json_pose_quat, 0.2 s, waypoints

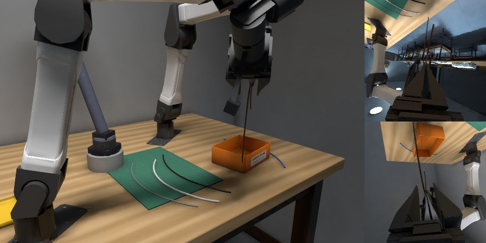R 382 3 235, -1 83 -55, -100 -3 -1, 36. L 384 48 251, 3 -80 -61, 100 1 3, 2. Camera 434 -605 324, -31 91 -26, 95 32 1
{"right": {"position": [0.382, 0.003, 0.235], "rotation": [0.335, -0.633, 0.613, 0.335], "gripper": 0.036}, "left": {"position": [0.384, 0.048, 0.251], "rotation": [0.325, 0.633, 0.634, -0.304], "gripper": 0.002}}

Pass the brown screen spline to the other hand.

{"right": {"gripper": 0.012}, "left": {"gripper": 0.001}}
